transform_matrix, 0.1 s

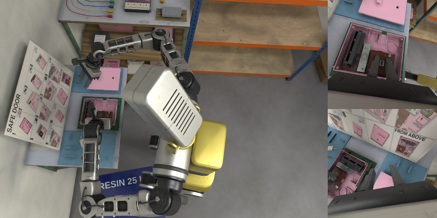R 547 -248 74, 40 43 -81, 74 -67 0, 41. L 413 -104 34, 10 -58 -81, -99 -17 0, 19. Base. Camera 79 231 1204, 4 -35 -94, -98 -20 3
right matrix: 0.541 0.741 0.397 0.547 0.600 -0.671 0.435 -0.248 0.589 0.003 -0.808 0.074; gripper: 0.041
left matrix: 0.136 -0.986 0.095 0.413 -0.798 -0.166 -0.580 -0.104 0.588 0.003 -0.809 0.034; gripper: 0.019
base: 0.000 0.000 0.000

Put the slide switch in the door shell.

left matrix: 0.136 -0.986 0.096 0.414 -0.798 -0.167 -0.580 -0.091 0.587 0.002 -0.809 0.052
